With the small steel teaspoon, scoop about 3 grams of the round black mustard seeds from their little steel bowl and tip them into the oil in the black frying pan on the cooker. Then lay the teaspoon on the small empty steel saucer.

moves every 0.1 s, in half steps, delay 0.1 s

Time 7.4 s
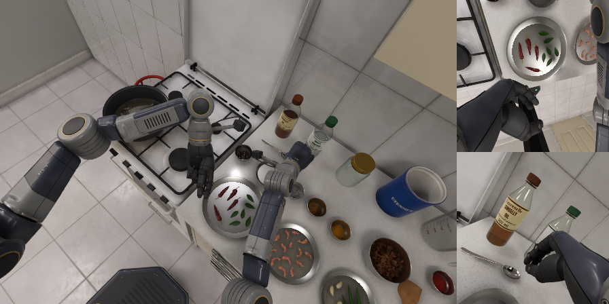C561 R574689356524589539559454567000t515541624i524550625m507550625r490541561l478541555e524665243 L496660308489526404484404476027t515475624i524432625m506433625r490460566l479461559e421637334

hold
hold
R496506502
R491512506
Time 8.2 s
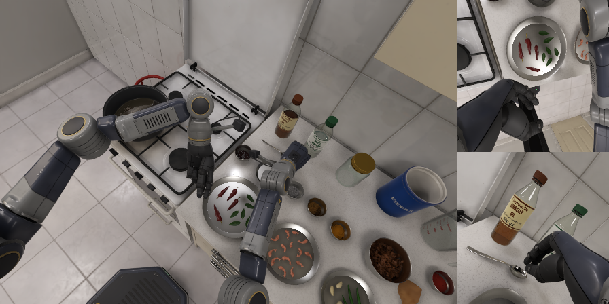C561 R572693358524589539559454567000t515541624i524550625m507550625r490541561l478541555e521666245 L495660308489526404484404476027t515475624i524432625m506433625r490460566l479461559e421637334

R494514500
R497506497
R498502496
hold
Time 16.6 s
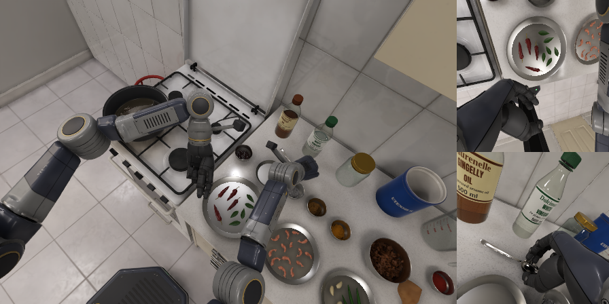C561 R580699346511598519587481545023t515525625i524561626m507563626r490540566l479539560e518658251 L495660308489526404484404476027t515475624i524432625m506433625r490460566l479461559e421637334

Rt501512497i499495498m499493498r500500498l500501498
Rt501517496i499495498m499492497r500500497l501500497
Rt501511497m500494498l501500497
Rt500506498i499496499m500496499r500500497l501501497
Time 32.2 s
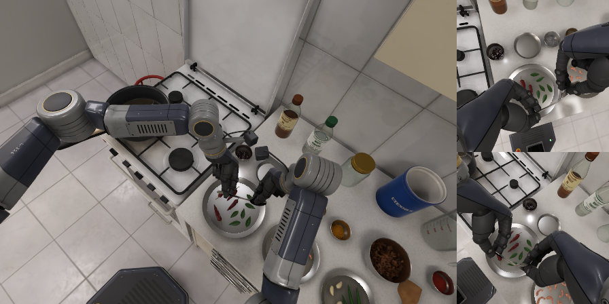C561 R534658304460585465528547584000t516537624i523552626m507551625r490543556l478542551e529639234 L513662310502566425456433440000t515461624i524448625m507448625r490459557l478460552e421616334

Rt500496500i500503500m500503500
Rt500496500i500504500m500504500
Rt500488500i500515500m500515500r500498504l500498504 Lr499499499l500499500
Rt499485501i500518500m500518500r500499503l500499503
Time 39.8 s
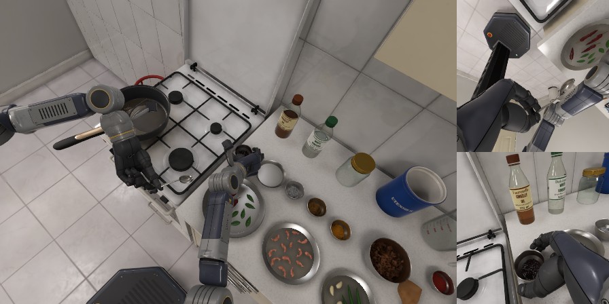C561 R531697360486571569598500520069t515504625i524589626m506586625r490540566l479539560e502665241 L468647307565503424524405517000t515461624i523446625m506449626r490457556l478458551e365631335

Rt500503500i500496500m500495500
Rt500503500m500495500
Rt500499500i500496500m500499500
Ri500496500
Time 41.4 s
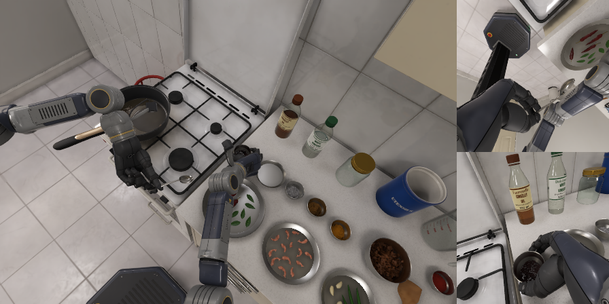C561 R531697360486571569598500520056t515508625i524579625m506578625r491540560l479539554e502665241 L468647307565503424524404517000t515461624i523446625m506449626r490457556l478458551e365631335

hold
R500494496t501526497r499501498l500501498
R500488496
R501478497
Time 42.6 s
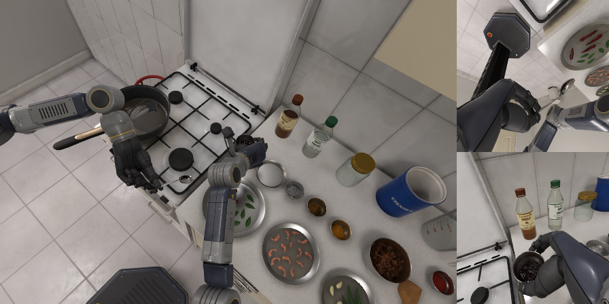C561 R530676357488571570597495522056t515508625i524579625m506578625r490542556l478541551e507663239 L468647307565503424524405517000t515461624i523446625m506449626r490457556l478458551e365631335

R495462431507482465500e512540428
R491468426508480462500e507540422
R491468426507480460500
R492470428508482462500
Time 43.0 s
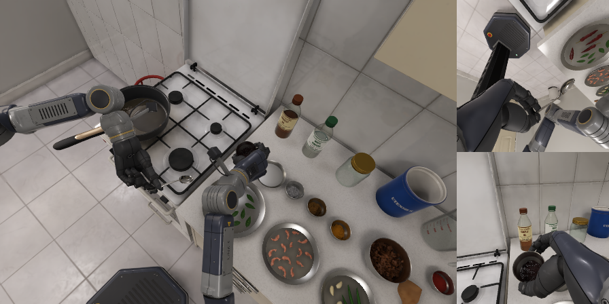C561 R529666341499569572588466534056t515508625i524579625m506578625r490542556l478541551e508673220 L468647307565503424524405517000t515461624i523446625m506449626r490457556l478458551e365631335

R492472432507482465500
R490472433506482463500
R490472437508482462500
R487478451510482466500
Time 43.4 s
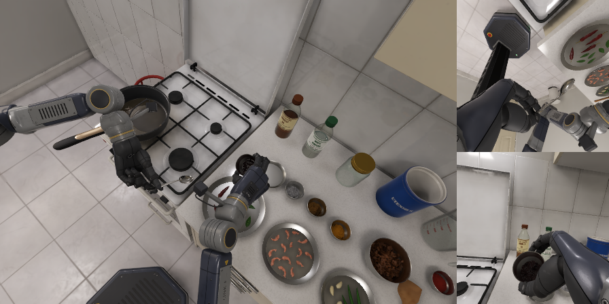C561 R528660328507565576571443542056t515508625i524579625m506578625r490542556l478541551e504679208 L468647307565503424524404517000t515461624i523446625m506449626r490457556l478458551e365631335

R485486469511484468500
R481494490511488469500 L501498497
R477500503511488474500 L506498498504500498500
R476502510511488474500 L510500498507500497500
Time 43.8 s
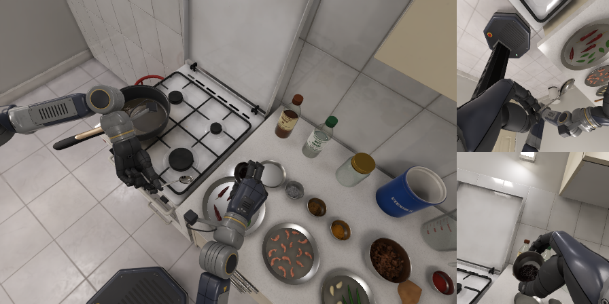C561 R524657322514555583546423543056t515508625i524579625m506578625r490542556l478541551e497683197 L468647307565504424524404516000t515461624i523446625m506449626r490457556l478458551e366631335

R477502512513490473500 L513500495509500496500
R476502510514490475500 L517498493511500495500
R476502510512488476500 L519498492511500495500
R478502509511490474500 L519498494511498495500
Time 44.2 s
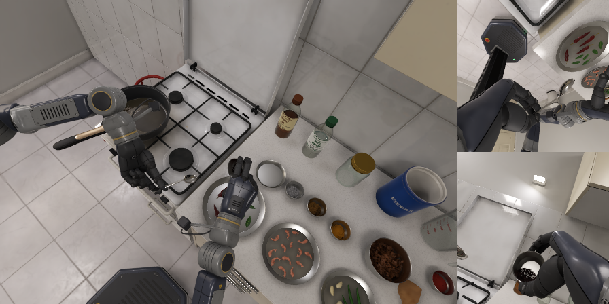C561 R520657324517545588529413539056t515508625i524579625m506578625r490542556l478541551e492685197 L471647306565507425522403510000t515461624i523446625m506449626r490457556l478458551e367630336

R478502509512490476500 L519498494513498495500
R480502508511490478500 L517500495514500497500
R483500507510492481500 L515500494510500498500
R486500503507494486500 L511500495506500498500
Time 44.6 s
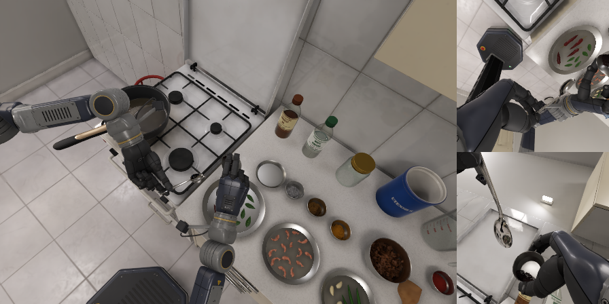C561 R515657328517533593507406533056t515508625i524579625m506578625r490542556l478541551e487686200 L476647306566512426518402500000t515461624i523446625m506449626r490457556l478458551e371628337

R492500501505496491500 L507498495504500498500
R496498500
hold
R500498496500500500500
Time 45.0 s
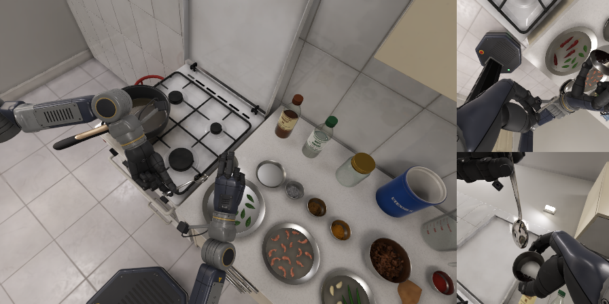C561 R513657329517529594500405530056t515508625i524579625m506578625r490542556l478541551e487686200 L477647305566513426518402498000t515461624i523446625m506449626r490457556l478458551e372627338

Lt500491497
hold
R499498498
hold
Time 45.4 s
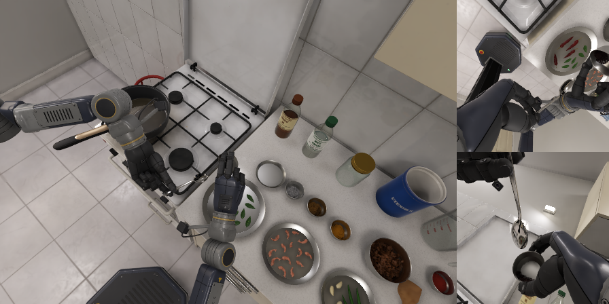C561 R513657328517529594500405530056t515508625i524579625m506578625r490542556l478541551e487686200 L477647305566513426518402498000t515461624i523446625m506449626r490457556l478458551e372627338

hold
L499500498502500499500
L503500501501500502500
L509498505498500505500
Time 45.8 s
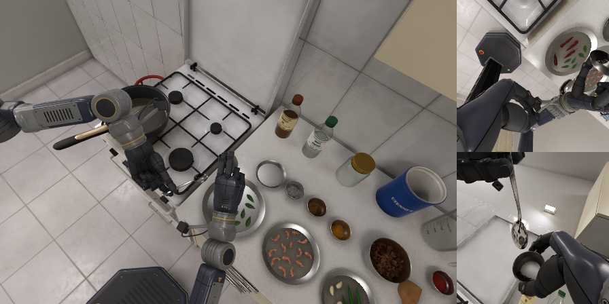C561 R513657329517529594500405530056t515508625i524579625m506578625r490542556l478541551e487686200 L477647305566513426517402498000t515461624i523446625m506449626r490457556l478458551e371627338

L517496510496502510500e532478511
L527494517494502517500
L532494519493502520500
L534494521491504521500
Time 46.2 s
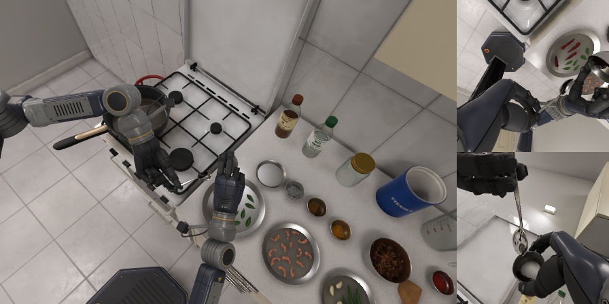C561 R513657329517529594500405530056t515508625i524579625m506578625r490542556l478541551e487686200 L482647309564517425528404501000t515461624i523446625m506449626r490457556l478458551e382622340

L535494522492504523500
L533496523491502521500
L532498521492502516500
L529506518495500513500
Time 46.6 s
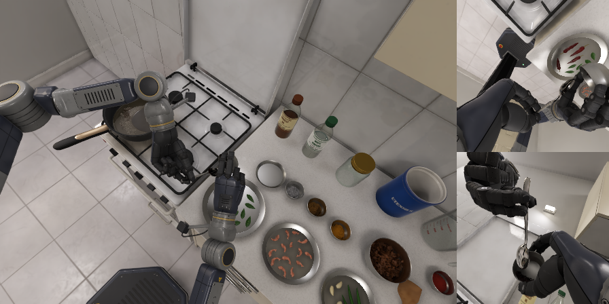C561 R513657329517529594500405530056t515508625i524579625m506578625r490542556l478541551e487686200 L489646314559522422542409506000t515461624i523446625m506449626r490457556l478458551e393619341

L523512514500500504500
L515516509504500494500
L506516504510500487500e492502501
L500516500513500484500
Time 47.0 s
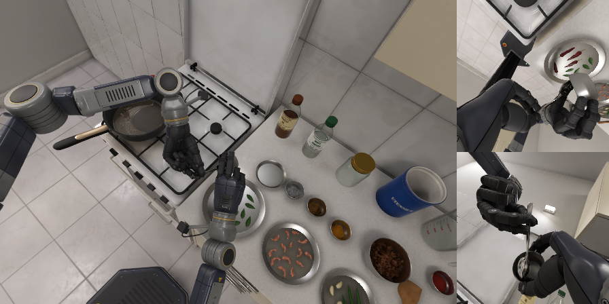C561 R513657328517529594500405530056t515508625i524579625m506578625r490542556l478541551e487686200 L494649318558523421545411507000t515461624i523447625m506449626r490457556l478458551e401619340

L497516497514498481500
L496516495515498479500
L496514495515500479500
L496516495514500481500
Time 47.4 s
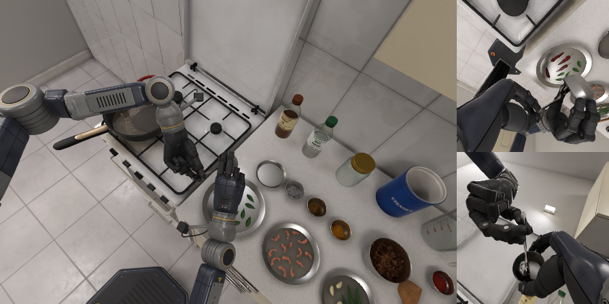C561 R513657328517529594500405530056t515508625i524579625m506578625r490542556l478541551e487686200 L494653318561522424532405498000t515461624i523447625m506448626r490457556l478458551e395621341

L496516495512500482500
L496518495514500481500
L496518495514500481500
L494516496514500481500
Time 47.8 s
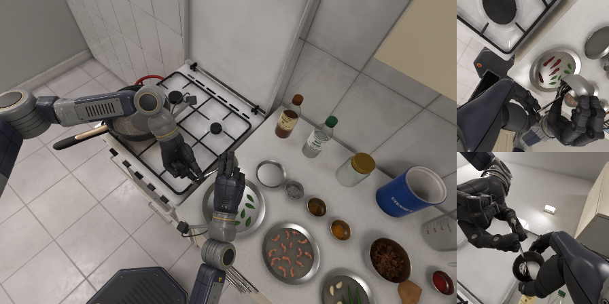C561 R513657328517529594500405530056t515508625i524579625m506578625r490542556l478541551e487686200 L494657317564521426518402488000t515461624i523447625m506448626r490457556l478458551e388626340

L494516496514500481500e474516495
L496518495514500481500
L498518496516498481500
L498518496516498481500
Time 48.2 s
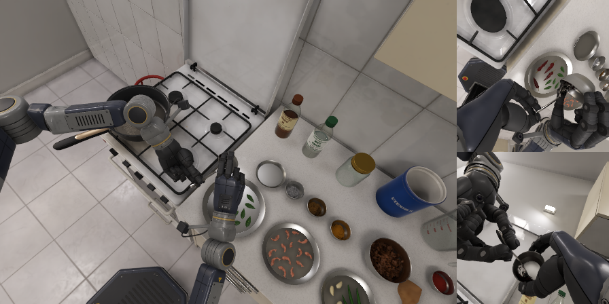C561 R513657328517529594500405530056t515508625i524579625m506578625r490542556l478541551e487686200 L493661317567519428503403477000t515461624i523447625m506449626r490457556l478458551e381630339

L498516496514500481500
L499514498514500481500
L498512496512500482500
L496508495512500482500
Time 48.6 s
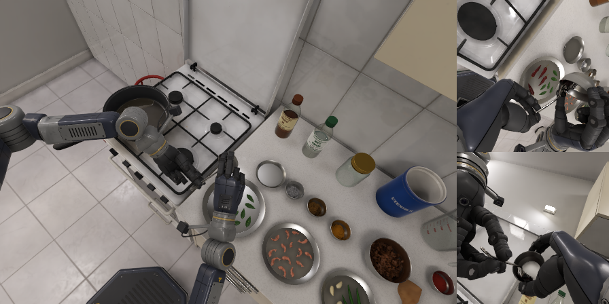C561 R513657328517529594500405530056t515508625i524579625m506578625r490542556l478541551e487686200 L493664317570517431489407466000t515461624i523447625m506449626r490457556l478458551e376637336

L491500493510500487500
L483492485506500493500e478500494
L475488482e474494495
L470486480e474494495
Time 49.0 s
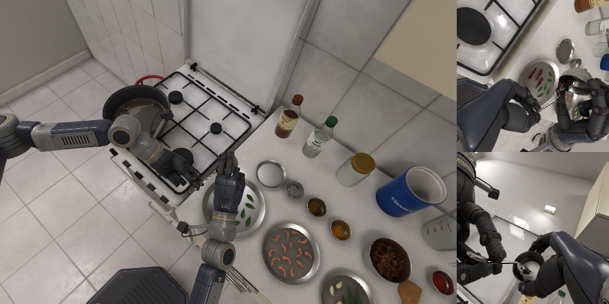C561 R513657329517529594500405530056t515508625i524579625m506578625r490542556l478541551e487686200 L491665315572515432480411460000t515461624i523447625m506449626r490457556l478458551e371640334

L469488476498502501500e476494495
L471488477499502503500
L475490480499502503500
L481492484
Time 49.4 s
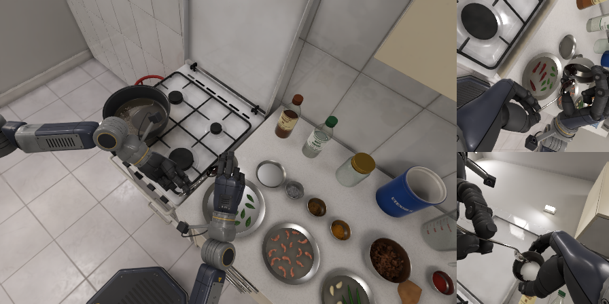C561 R513657328517529594500405530056t515508625i524579625m506578625r490542556l478541551e487686200 L484662311571515431480410460000t515461624i523447625m506449626r490457556l478458551e364638333

L487494488
hold
hold
hold
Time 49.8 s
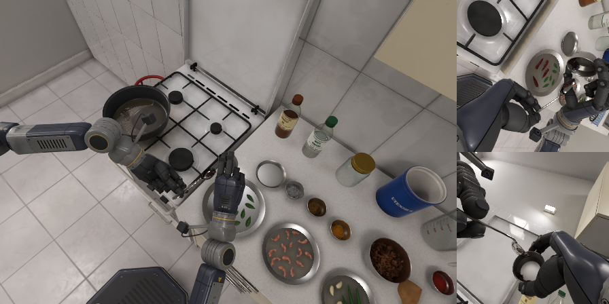C561 R513657328517529594500405530056t515508625i524579625m506578625r490542556l478541551e487686200 L481661309571515431481410461000t515461624i523447625m506449626r490457556l478458551e362638332

hold
hold
R499496498497500497500
R500492500494498496500
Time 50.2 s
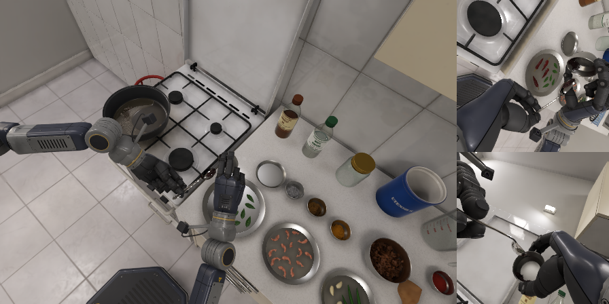C561 R513657329517529594500405530056t515508625i524579625m506578625r490542556l478541551e487686200 L481661309571515431481410461000t515461624i523447625m506449626r490457556l478458551e362638332

R500480500491498493500
R500470500487498488500
R501464497484496487500
R501466497481496486500
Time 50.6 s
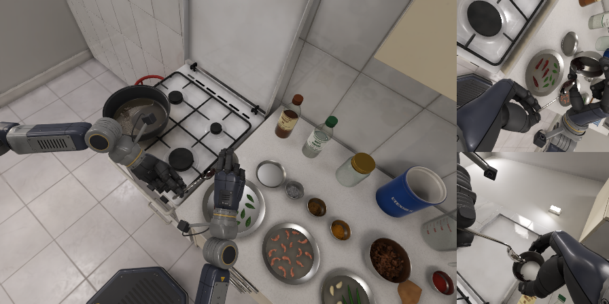C561 R513653329518535592494407537056t515508625i524579625m506578625r490542556l478541551e498683199 L481661309571515431480410461000t515461624i523447625m506449626r490457556l478458551e362638332

R499470498484498487500
R497474497488498487500e580432500
R496482495495498487500e546458501 L500498500
R496490495501500487500e509492501 L503500503498500501500
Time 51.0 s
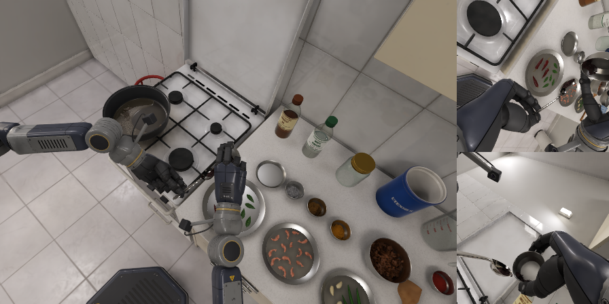C561 R513647329520544588484413547056t515508625i524579625m506578625r490542556l478541551e521668198 L482661309571515431481410461000t515461624i523447625m506449626r490457556l478458551e362638332

R494494496506500489500 L509500507
R494496496507500491500 L517500510501502502500
R494500496507500491500 L520500511499502503500
R496500495509498490500 L521502513
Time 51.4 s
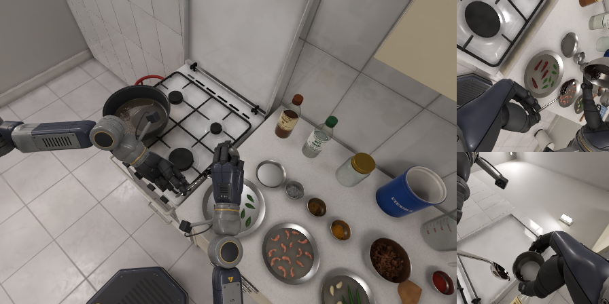C561 R512646329523540589477414545056t515508625i524579625m506578625r490542556l478541551e519669197 L484662311570515430481410462000t515461624i523447625m506449626r490457556l478458551e365638333

R496500495507498491500 L521502513499502503500
R496500495507500491500 L517500510
R496500495507500491500 L512500508
R496500495506500493500 L506500504
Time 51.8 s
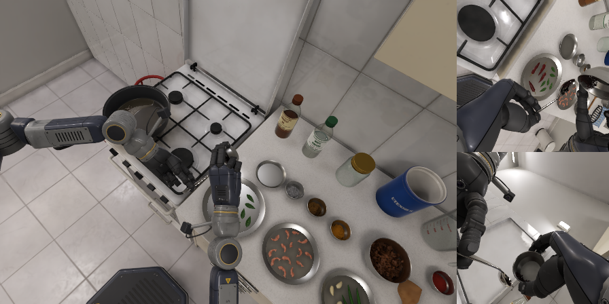C561 R512646328526533591470413540056t515508625i524579625m506578625r490542556l478541551e512675197 L488662314569515429482409463000t515461624i523447625m506449626r490457556l478458551e370638335

R496498495506500493500 L503500501
R496498495504500494500
R497498497502500495500
R498498496503500497500
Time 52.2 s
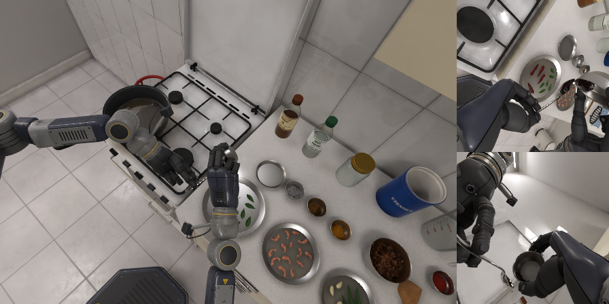C561 R511646328527528592465414537056t515508625i524579625m506578625r490542556l478541551e507678198 L489662315569515429482409463000t515461624i523447625m506449626r490457556l478458551e371638335

hold
hold
hold
hold
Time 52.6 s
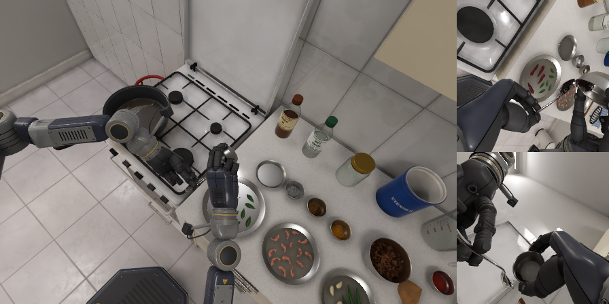C561 R511646328528527592464414536056t515508625i524579625m506578625r490542556l478541551e505679198 L489662315569515429482409463000t515461624i523447625m506449626r490457556l478458551e371638335

hold
hold
Lt499492497
hold
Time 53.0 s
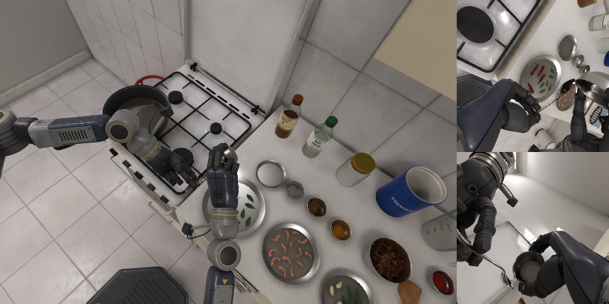C561 R511646328528527592464414536056t515508625i524579625m506578625r490542556l478541551e505679198 L489662315569515429482409463000t515461624i523447625m506449626r490457556l478458551e371638335

hold
hold
hold
hold
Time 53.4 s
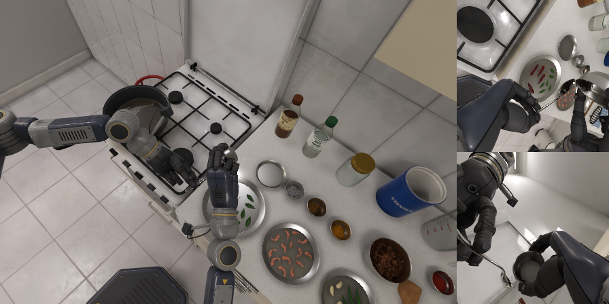C561 R511646328528527592464414536056t515508625i524579625m506578625r490542556l478541551e505679198 L489662315569515429482409463000t515461624i523447625m506449626r490457556l478458551e371638335

hold
hold
hold
hold
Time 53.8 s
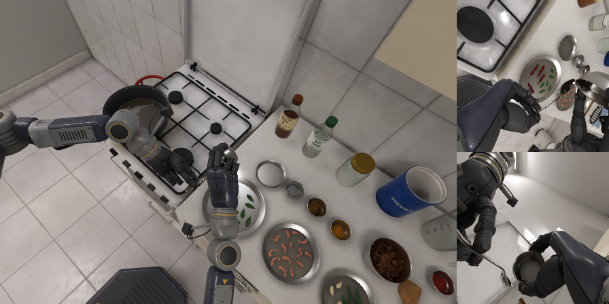C561 R511646328528527592464414536056t515508625i524579625m506578625r490542556l478541551e505679198 L489662315569515429482409463000t515461624i523447625m506449626r490457556l478458551e371638335

hold
hold
hold
hold
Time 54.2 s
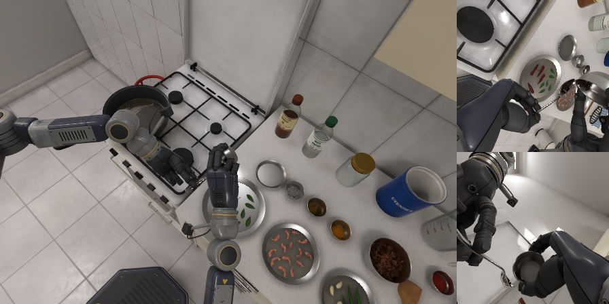C561 R511646328528527592464414536056t515508625i524579625m506578625r490542556l478541551e505679198 L489662315569515429482409463000t515461624i523447625m506449626r490457556l478458551e371638335

hold
hold
hold
hold
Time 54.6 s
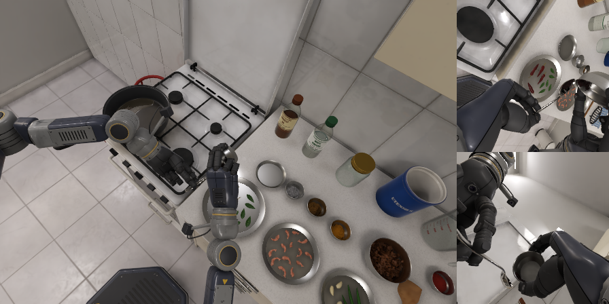C561 R511646328528527592464414536056t515508625i524579625m506578625r490542556l478541551e505679198 L489662315569515429482409463000t515461624i523447625m506449626r490457556l478458551e371638335

hold
hold
hold
hold
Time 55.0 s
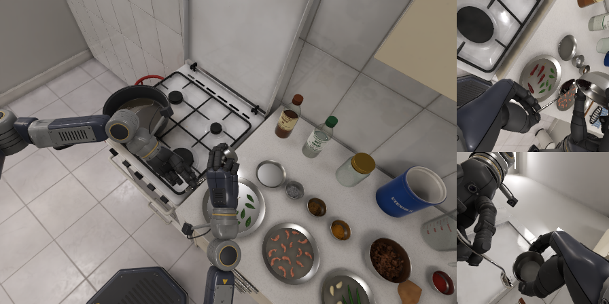C561 R511646328528527592464414536056t515508625i524579625m506578625r490542556l478541551e505679198 L489662315569515429482409463000t515461624i523447625m506449626r490457556l478458551e371638335

hold
hold
hold
hold
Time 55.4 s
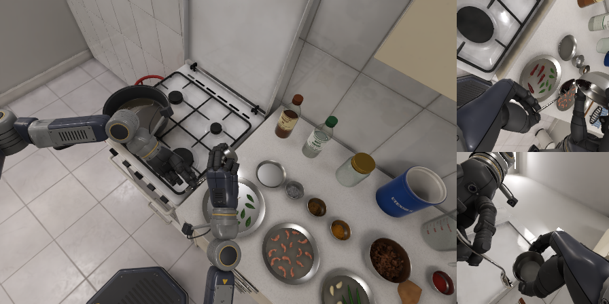C561 R511646328528527592464414536056t515508625i524579625m506578625r490542556l478541551e505679198 L489662315569515429482409463000t515461624i523447625m506449626r490457556l478458551e371638335

hold
hold
hold
hold
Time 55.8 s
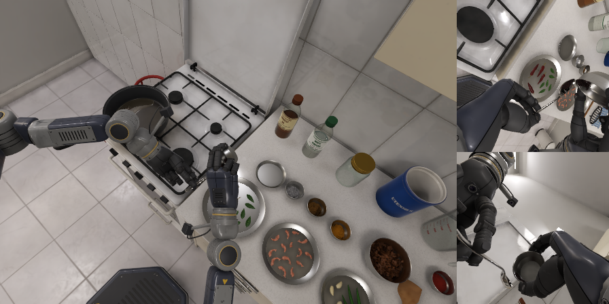C561 R511646328528527592464414536056t515508625i524579625m506578625r490542556l478541551e505679198 L489662315569515429482409463000t515461624i523447625m506449626r490457556l478458551e371638335

hold
hold
hold
hold
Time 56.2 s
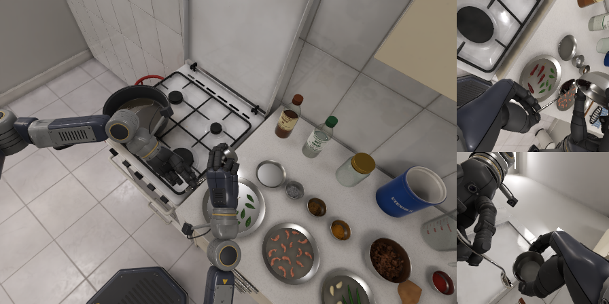C561 R511646328528527592464414536056t515508625i524579625m506578625r490542556l478541551e505679198 L489662315569515429482409463000t515461624i523447625m506449626r490457556l478458551e371638335

hold
hold
hold
hold
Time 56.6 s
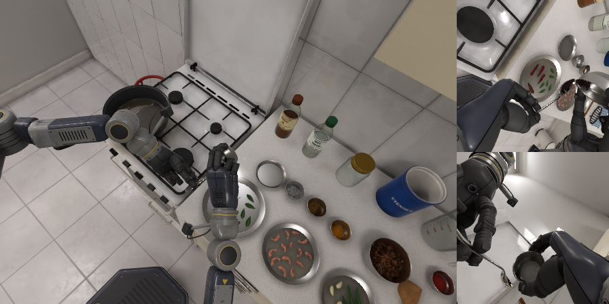C561 R511646328528527592464414536056t515508625i524579625m506578625r490542556l478541551e505679198 L489662315569515429482409463000t515461624i523447625m506449626r490457556l478458551e371638335

hold
R498498496501500497500
R497500497504500494500
R497500497504500494500
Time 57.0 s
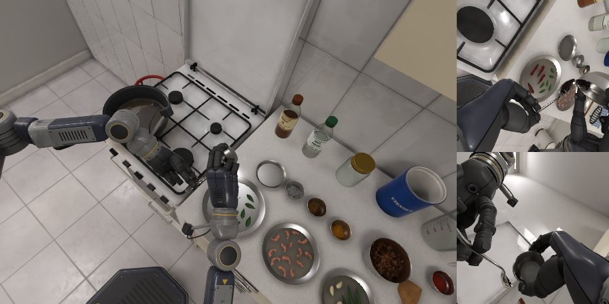C561 R511646328528526592463414536056t515508625i524579625m506578625r490542556l478541551e505679198 L489662315569515429482409463000t515461624i523447625m506449626r490457556l478458551e371638335

R497500497503500497500
R498498496503500497500
hold
hold
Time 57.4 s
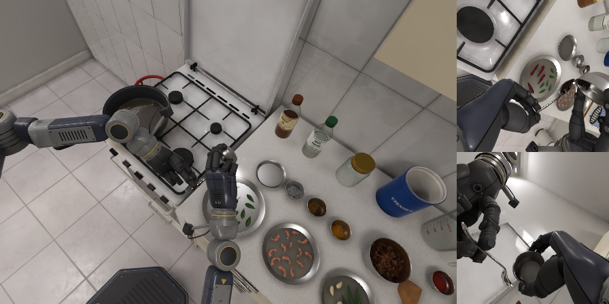C561 R510646327529523593460415533056t515508625i524579625m506578625r490542556l478541551e501681199 L489662315569515429482409463000t515461624i523447625m506449626r490457556l478458551e371638335

hold
hold
R498498496501500497500
R498500496503500497500
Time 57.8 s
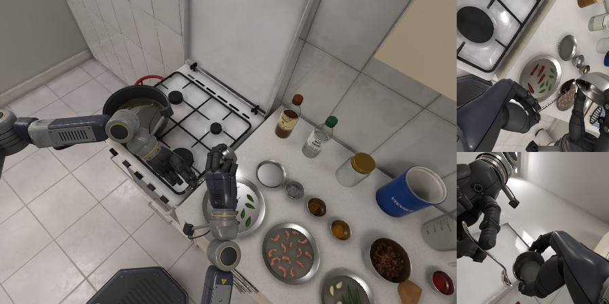C561 R511646327529523593460415533056t515508625i524579625m506578625r490542556l478541551e501681199 L489662315569515429482409463000t515461624i523447625m506449626r490457556l478458551e371638335

R498500494505500496500
R496498495504500494500
R497498497
hold
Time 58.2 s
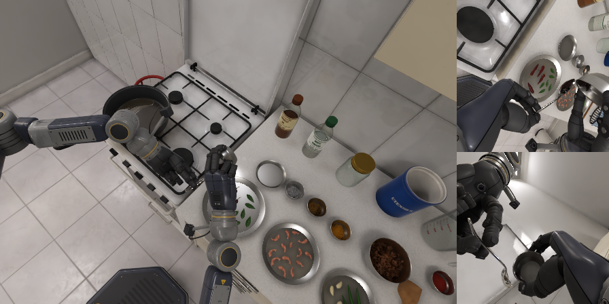C561 R510646327530519594457415531056t515508625i524579625m506578625r490542556l478541551e498683199 L489662315569515429482409463000t515461624i523447625m506449626r490457556l478458551e371638335

hold
hold
R498498496503500497500
R498500496505500496500
